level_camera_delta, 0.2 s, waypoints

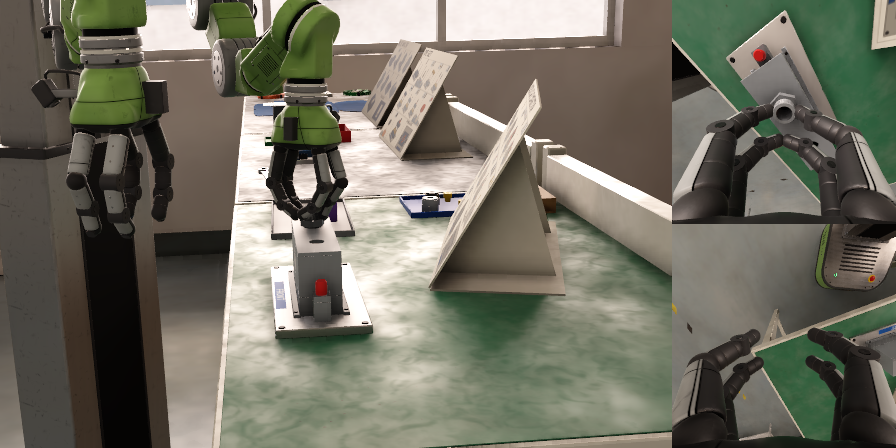R -218 205 874, 0 100 1, 26 -1 96, 52, tips 18 -34 147, 18 34 146, -18 34 147, -18 -33 146. L -50 287 1216, -3 100 -6, 88 0 -47, 19, tips 19 17 147, 18 -18 147, -18 -6 142, -18 5 142. Base. Camera 412, -1 24 97, 100 3 0

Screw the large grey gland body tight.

R500500500500500500499i500500501m500500500r500500500 L494500506500554500485t500482493i500526488m500512495r500489495 B500500500
